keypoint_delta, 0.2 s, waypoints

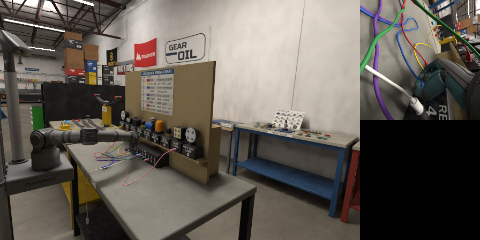R -327 478 1361, 25 92 29, -63 -8 77, 0, tips 16 30 90, 16 47 91, 5 37 59. Base. Camera 1383, 1 15 99, 100 -4 0

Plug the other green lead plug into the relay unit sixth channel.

R488494489504500496498500503t499496500i499506500m500499502 B500500500
